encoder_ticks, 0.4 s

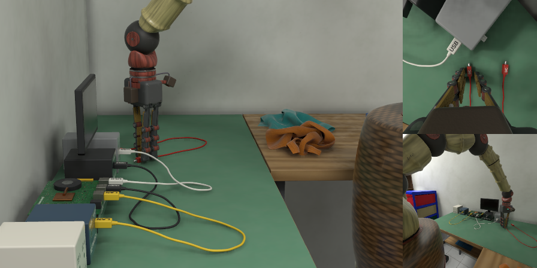R joints -17 43 25 70 0 42 -69, 692 199 26, 0 0 -100, 100 -8 0, 25. Torso joints 246. Base. Camera -336 1111 432, 65 -71 -26, -74 -68 0
1860,2540,2328,2844,2051,2526,1264,25,246,0,0,2048

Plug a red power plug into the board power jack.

1859,2544,2328,2841,2051,2522,1265,0,246,0,0,2048
